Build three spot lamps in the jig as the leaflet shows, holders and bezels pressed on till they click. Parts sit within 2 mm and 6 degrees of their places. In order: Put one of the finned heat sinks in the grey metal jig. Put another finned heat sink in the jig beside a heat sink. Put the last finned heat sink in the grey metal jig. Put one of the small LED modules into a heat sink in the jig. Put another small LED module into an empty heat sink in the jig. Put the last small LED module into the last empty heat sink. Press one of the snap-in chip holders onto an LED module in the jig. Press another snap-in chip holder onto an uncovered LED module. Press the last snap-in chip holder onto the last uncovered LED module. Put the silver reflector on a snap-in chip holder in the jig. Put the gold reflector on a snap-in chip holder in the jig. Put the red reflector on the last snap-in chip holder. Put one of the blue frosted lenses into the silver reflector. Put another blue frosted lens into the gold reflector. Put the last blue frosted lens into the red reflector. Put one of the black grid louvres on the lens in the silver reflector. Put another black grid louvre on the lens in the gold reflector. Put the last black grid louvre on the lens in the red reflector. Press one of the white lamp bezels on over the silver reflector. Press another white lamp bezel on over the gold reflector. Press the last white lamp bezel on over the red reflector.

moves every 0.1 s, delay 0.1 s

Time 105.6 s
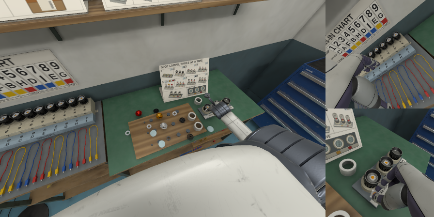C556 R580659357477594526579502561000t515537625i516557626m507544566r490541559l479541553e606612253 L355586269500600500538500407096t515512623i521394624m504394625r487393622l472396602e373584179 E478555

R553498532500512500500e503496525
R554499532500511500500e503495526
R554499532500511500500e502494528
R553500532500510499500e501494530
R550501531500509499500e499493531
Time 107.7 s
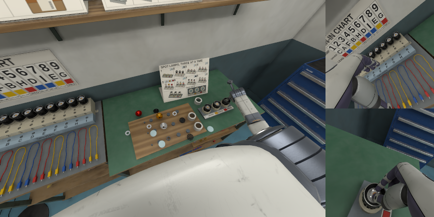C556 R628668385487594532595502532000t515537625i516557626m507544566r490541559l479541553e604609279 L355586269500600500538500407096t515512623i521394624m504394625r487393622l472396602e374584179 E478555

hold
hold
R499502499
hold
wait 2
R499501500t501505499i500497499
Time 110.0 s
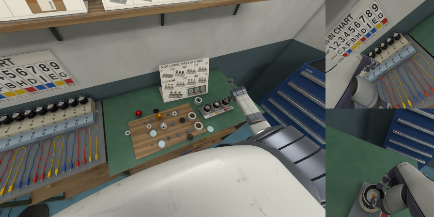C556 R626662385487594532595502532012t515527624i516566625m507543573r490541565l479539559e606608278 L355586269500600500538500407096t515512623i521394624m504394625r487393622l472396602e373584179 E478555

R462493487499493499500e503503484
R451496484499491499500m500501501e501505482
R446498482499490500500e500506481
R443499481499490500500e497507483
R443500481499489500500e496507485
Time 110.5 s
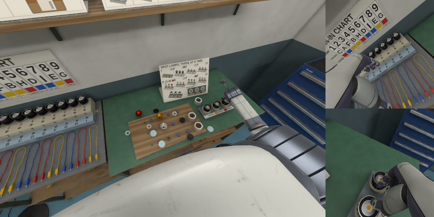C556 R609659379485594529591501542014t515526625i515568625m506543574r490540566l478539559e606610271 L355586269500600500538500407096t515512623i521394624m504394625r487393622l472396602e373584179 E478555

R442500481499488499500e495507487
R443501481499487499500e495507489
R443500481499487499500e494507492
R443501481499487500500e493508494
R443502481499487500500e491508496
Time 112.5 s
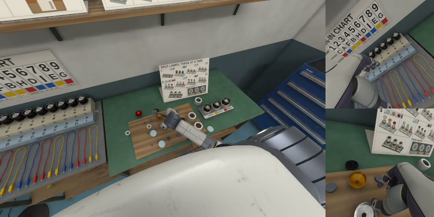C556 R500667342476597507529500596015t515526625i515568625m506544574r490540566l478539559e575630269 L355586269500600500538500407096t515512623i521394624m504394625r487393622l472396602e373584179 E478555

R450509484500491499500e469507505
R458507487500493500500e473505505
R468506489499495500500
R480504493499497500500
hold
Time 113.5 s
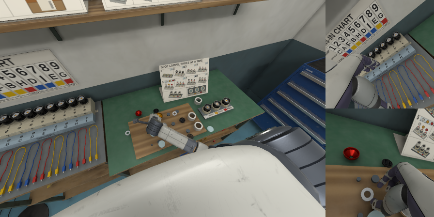C556 R475672334476597502515501599015t515526625i515568625m506544574r490540566l478539559e558633271 L355586269500600500538500407096t515512623i521394624m504394625r487393622l472396602e373584179 E478555

R492519504e499497512
R496517502
R499511500
hold
hold
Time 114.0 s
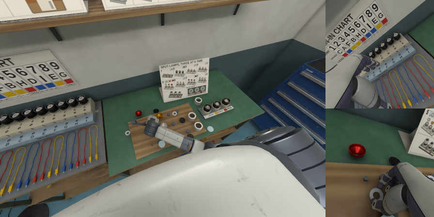C556 R472679335476597502515501599015t515526625i515568625m506544574r490540566l478539559e556632275 L355586268500600500538500407096t515512623i521394624m504394625r487393622l472396602e373584179 E478555

hold
R500501501
Rt500506500i500496500
hold
Rt500506500i501495500
Rt500507499i500501500
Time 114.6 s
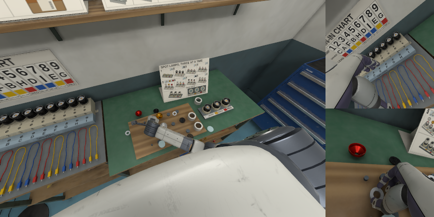C556 R472680335476597502515501599011t515528625i515566625m506544574r490540566l478539559e556632275 L355586269500600500538500407096t515512623i521394624m504394625r487393622l472396602e373584179 E478555

R500501500t500507499
hold
Rt500502499i500496499
Rt500506498i501491498m500500497r500500498l501501499
Ri501491498r500500497l501501497
Rt500507498m500500497r500500497
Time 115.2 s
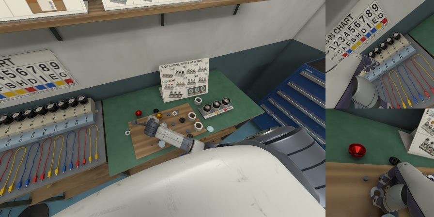C556 R472679335476597502515501599007t516533624i515566625m506544574r490540565l479539559e556632275 L355586269500600500538500407096t515512623i521394624m504394625r487393622l472396602e373584179 E478555

Rm500500497r500500497l500500498
Rm500500497r500500497l500500498
Rm500500497l500500498
Rm500500497r500501497l500501498
R500500500
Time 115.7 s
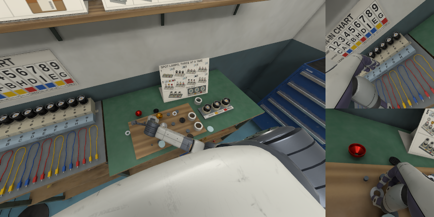C556 R472679335476597502515501599007t515533624i515566625m506544569r490540560l479540555e556632275 L355586269500600500538500407096t515512623i521394624m504394625r487393622l472396602e373584179 E478555

R501496500m500500497l500501498
R503490501t500506498i501493498r500501499
R506484502t500504499i500495499m500500499r500501500l501500500
R516480505m500500501
R531478509500501500500m500500502r500500502l500499502
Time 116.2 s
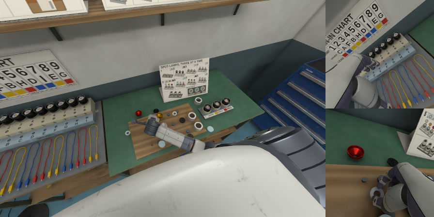C556 R473675336476597502515501599007t515532624i515565625m506544565r490542558l479541553e559632275 L355586269500600500538500407096t515512623i521394624m504394625r487393622l472396602e374584179 E478555

R545479514e539491505
R552481516500502500500e545488505
R556483518500502500500e547485504
R557486518500503500500e546483501
R557489517500503500500e547481500
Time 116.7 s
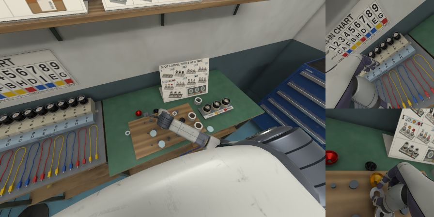C556 R495666343476597503517501598007t515533624i515565625m506544567r490542560l478540555e579626277 L355586268500600500538500407096t515512623i521394624m504394625r487393622l472396602e373584179 E478555

R557490517500503500500e546478500
R558490518500503500500e545475499
R559490519500503500500e544472499
R558491518500503500500e542470498
R558491518500503499500e540467498
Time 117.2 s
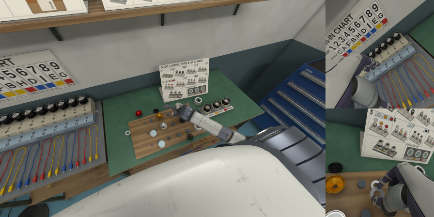C556 R520662350476597504522501598007t515533624i515565625m506544567r490542560l478540555e596617276 L355586269500600500538500407096t515512623i521394624m504394625r487393622l472396602e374584179 E478555

R558492518500503499500
R558493518500503500500
R558495518500503500500
R558496518
R559498518500502499500e527462499
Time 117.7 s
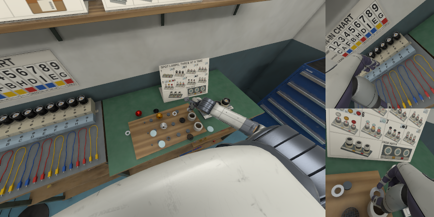C556 R548658359476597505527501596007t515533624i515565625m506544567r490542560l478540555e613601275 L355586269500600500538500407096t515512623i521394624m504394625r487393622l472396602e374584179 E478555

R559498518500503500500e523462501
R557498518e519465502
R552499517500502500500e514470502
R544500514e510476503
R533500510500502499500e507481503
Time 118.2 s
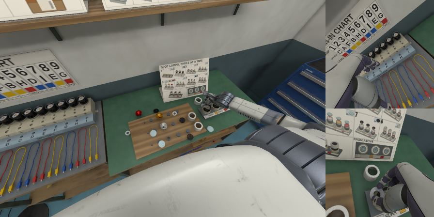C556 R575657368477597506530501595007t515533624i515565625m506544567r490542560l478540555e624584275 L355586269500600500538500407096t515512623i521394624m504394625r487393622l472396602e373584179 E478555

R521500506e504489502
hold
hold
hold
hold
hold
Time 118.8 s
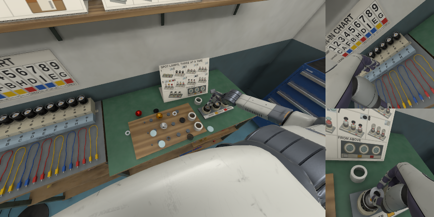C556 R585657371477597507532501595007t515533624i515565625m506544567r490542560l478540555e625579276 L355586269500600500538500407096t515512623i521394624m504394625r487393622l472396602e373584179 E478555

R501500499501504504500
R501500498501509507500
R502501497502513509500
R501501497502512509500
R501501498501508506500
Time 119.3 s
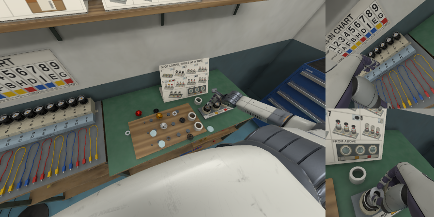C556 R585657370470595511542503591007t515533624i515565625m506544567r490542560l478540555e625582273 L355586269500600500538500407096t515512623i521394624m504394625r487393622l472396602e373584179 E478555

hold
hold
R500500501500500500500
R500500500
R501504500501500503500
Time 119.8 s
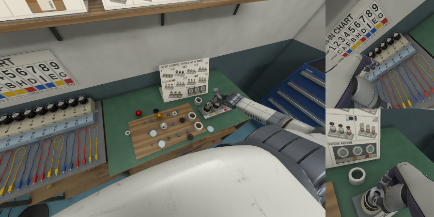C556 R585657370467594513547504588007t515533624i515565625m506544567r490542560l478540555e624585270 L355586269500600500538500407096t515512623i521394624m504394625r487393622l472396602e373584179 E478555

R502512499502500507500
R503519500502500508500
R501521500
R500518501
R499516500
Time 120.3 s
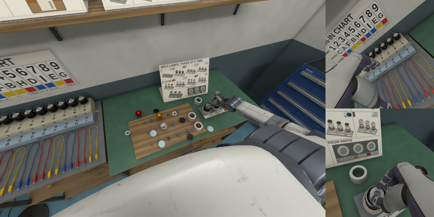C556 R585664370460590515546506589007t515533624i515565625m506544567r490542560l478540555e623588269 L355586269500600500538500407096t515512623i521394624m504394625r487393622l472396602e373584179 E478555

R499514500
R499514500
R499515499
hold
R499512499t500507498i500497500
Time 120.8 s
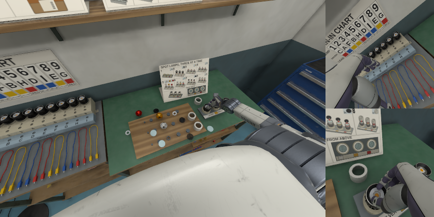C555 R585667372460590517546504589007t515531625i515562624m506544567r490542560l478540555e621592271 L355586269500600500538500407096t515512623i521394624m504394625r487393622l472396602e374584180 E478555

R499508499t501508498i501496500r500500499l501500499
R500504499t501509498m500500499l501501499
R500500498i501496499r500501498l500501498
R500498498m500500498
hold
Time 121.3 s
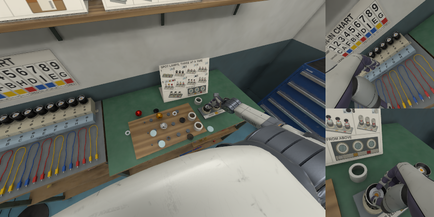C556 R585666370460590516546505589007t515532625i516563625m507544566r490542559l478541553e621591269 L355586269500600500538500407096t515512623i521394624m504394625r487393622l472396602e373584179 E478555

hold
hold
Rt500505498i500496499
Rm500500502r500499501l501500501
R500499501t500504499
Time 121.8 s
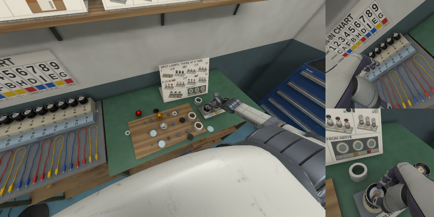C556 R585666370460590515546506589006t515533624i516564625m507544565r490542558l478541553e622591269 L355586269500600500538500407096t515512623i521394624m504394625r487393622l472396602e373584179 E478555

Ri500496499m500500502r500499502l501499502
hold
hold
R500499500t500503499i500497499m500500502
R500498500t500499500i500500499m500499503r500500502l500500502
R500497500t500494500i500503500m500500505r500499505l500499504
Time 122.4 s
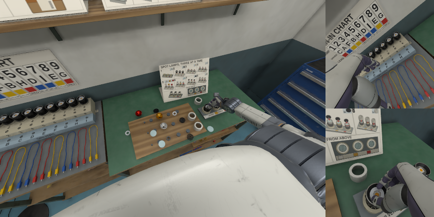C556 R585666370460590515546506589006t515533624i515564625m507544567r490541560l479540555e622590269 L355586269500600500538500407096t515512623i521394624m504394625r487393622l472396602e373584179 E478555

R500495499t500492500i500504500m500500505l500499504
R500493499m499500504
R500491500t500497500r500500502e504490502
R500490501l500500501
R500490500
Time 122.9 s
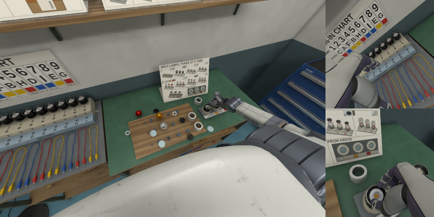C556 R585663370460590515546506589016t515525624i515569625m506543574r490540565l479539559e623589269 L355586269500600500538500407096t515512623i521394624m504394625r487393622l472396602e373584179 E478555

hold
hold
hold
R492497498500499500500t501501500i500501500
R481495495500498500500t501505499i500497500m500500499r500500499l500500499
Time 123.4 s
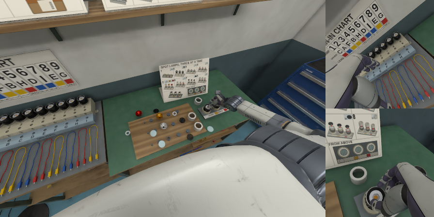C556 R585661370460590515546506589016t515525624i515569625m506543574r490540566l479539560e624587269 L355586269500600500538500407096t515512623i521394624m504394625r487393622l472396602e374584179 E478555

R466495490500496499500t500501500i499498500m500501500l501500500
R456497487500494499500t500504500i500498500l500500499
R448499484500492498500t500498500i500501500l500500501
R444500483501491498500t500499500i500500501m500500501r500500501e488521501
R442500482501491498500e486522503
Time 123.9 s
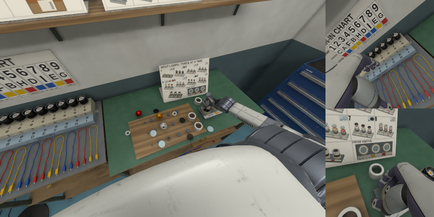C556 R564660363461591511537504593014t515527624i515568625m506544574r490540566l479539560e620594268 L355586269500600500538500407096t515512623i521394624m504394625r487393622l472396602e374584179 E478555

R442500482500491498500i500499500
R442500483500490498500
R443501483500490498500
R443502483500489498500
R442502483500489498500
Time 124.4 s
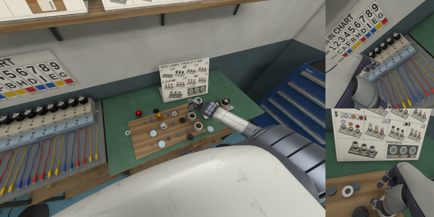C556 R539660355463593506523503597014t515526624i516567625m506543574r490540566l479539560e613604270 L355586269500600500538500407096t515512623i521394624m504394625r487393622l472396602e373584179 E478555

R442503483501489498500e472525511
R442503482501489497500
R443504482500489497500
R443505483500489498500
R443507483500489498500
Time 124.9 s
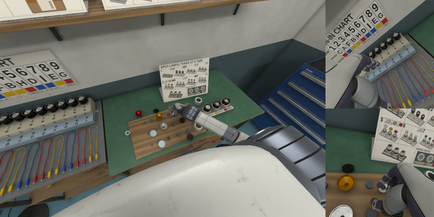C556 R512661347466594500506502600014t515526624i516567625m506543574r490540566l479539560e599616275 L355586269500600500538500407096t515512623i521394624m504394625r487393622l472396602e373584179 E478555

R442507483500489498500
R442507483501489497500e460517511
R442508483501489497500
R443509482500489498500
R443509482500490498500
